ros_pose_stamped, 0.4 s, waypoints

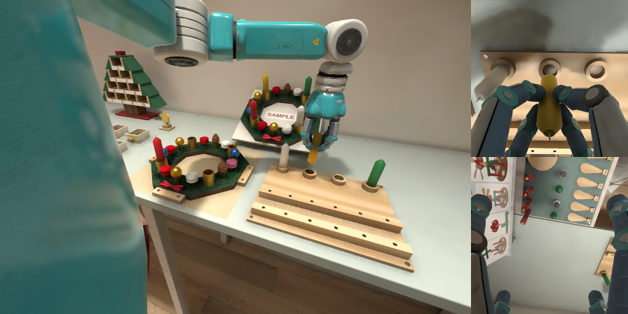R 521 -255 406, 0 0 -100, 0 100 0, 126, tips 0 -73 123, 72 0 123, 0 72 123, -72 0 123. L 523 327 93, 0 0 -100, 99 -17 0, 14, tips 0 14 123, 14 0 123, 0 -14 123, -14 0 123. Base. Head 57 31. Camera 126 75 314, 47 72 -51, 83 -55 0
right_pose: {position: {x: 0.5210, y: -0.2554, z: 0.4064}, orientation: {x: 0.000, y: -1.000, z: 0.000, w: 0.001}}
right_gripper: {position: 0.1261}
right_thumb: {thumb_x: 0.0000, thumb_y: -0.0726, thumb_z: 0.1232}
right_index: {index_x: 0.0724, index_y: 0.0000, index_z: 0.1233}
right_middle: {middle_x: 0.0000, middle_y: 0.0724, middle_z: 0.1233}
right_ring: {ring_x: -0.0724, ring_y: 0.0000, ring_z: 0.1233}
left_pose: {position: {x: 0.5232, y: 0.3265, z: 0.0926}, orientation: {x: -0.763, y: -0.646, z: 0.000, w: 0.002}}
left_gripper: {position: 0.0144}
left_thumb: {thumb_x: 0.0000, thumb_y: 0.0135, thumb_z: 0.1227}
left_index: {index_x: 0.0139, index_y: 0.0000, index_z: 0.1227}
left_middle: {middle_x: 0.0000, middle_y: -0.0143, middle_z: 0.1227}
left_ring: {ring_x: -0.0139, ring_y: 0.0000, ring_z: 0.1231}
base: {forward: 0.0000, left: 0.0000, turn_left: 0.000}
head: {pan: 0.988, tilt: 0.539}

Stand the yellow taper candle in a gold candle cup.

right_pose: {position: {x: 0.5206, y: -0.2552, z: 0.4068}, orientation: {x: 0.000, y: -1.000, z: 0.000, w: 0.000}}
right_thumb: {thumb_x: 0.0000, thumb_y: -0.0725, thumb_z: 0.1232}
right_index: {index_x: 0.0723, index_y: 0.0000, index_z: 0.1233}
right_middle: {middle_x: 0.0000, middle_y: 0.0723, middle_z: 0.1233}
left_pose: {position: {x: 0.4897, y: 0.3846, z: 0.1526}, orientation: {x: -0.763, y: -0.646, z: 0.001, w: 0.002}}
left_gripper: {position: 0.0000}
left_thumb: {thumb_x: 0.0000, thumb_y: 0.0017, thumb_z: 0.1162}
left_index: {index_x: -0.0038, index_y: 0.0000, index_z: 0.1126}
left_middle: {middle_x: 0.0000, middle_y: 0.0035, middle_z: 0.1126}
left_ring: {ring_x: 0.0042, ring_y: 0.0000, ring_z: 0.1128}
head: {pan: 0.975, tilt: 0.540}
